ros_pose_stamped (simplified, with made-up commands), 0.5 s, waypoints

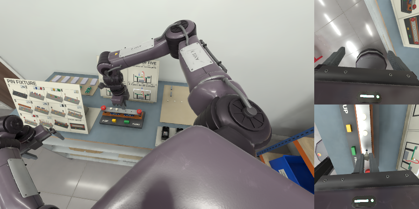R 524 -256 125, 0 0 -100, 55 -84 0, 12. L 621 128 106, 0 0 -100, 0 -100 0, 110. Base. Head -49 52. Camera 106 -59 680, 40 -47 -79, -76 -65 0
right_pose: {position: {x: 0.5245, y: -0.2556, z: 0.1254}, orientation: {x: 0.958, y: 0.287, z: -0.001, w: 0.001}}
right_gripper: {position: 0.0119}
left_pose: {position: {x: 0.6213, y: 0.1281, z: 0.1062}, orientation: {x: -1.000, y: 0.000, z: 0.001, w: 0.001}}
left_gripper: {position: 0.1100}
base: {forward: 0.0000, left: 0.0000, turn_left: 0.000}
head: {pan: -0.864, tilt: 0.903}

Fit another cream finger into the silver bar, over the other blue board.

right_pose: {position: {x: 0.5239, y: -0.2552, z: 0.1156}, orientation: {x: 0.958, y: 0.287, z: -0.001, w: 0.001}}
right_gripper: {position: 0.0000}
left_pose: {position: {x: 0.6211, y: 0.1282, z: 0.1064}, orientation: {x: -1.000, y: 0.000, z: 0.000, w: 0.000}}
base: {forward: 0.0001, left: 0.0000, turn_left: 0.000}
